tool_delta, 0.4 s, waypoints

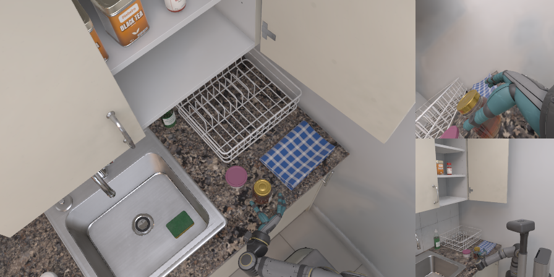R 69 1342 384, -22 11 97, 97 0 23, 81, tips 13 -10 103, 18 89 104, 3 90 105. Camera 2341, -9 91 42, 100 9 0

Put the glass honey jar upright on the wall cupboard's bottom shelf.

R458500545500502500500t500500500i500500500
